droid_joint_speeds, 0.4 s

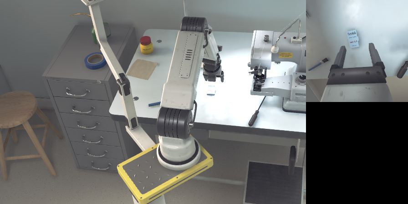R joints -43 61 86 9 10 -10, 530 397 84, 28 29 -92, 70 -71 -1, 58. Camera -312 -818 1328, 30 68 -67, 85 -50 -12

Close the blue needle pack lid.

[-0.03, -0.42, 0.71, -0.05, -0.79, 0.04, 0.15]
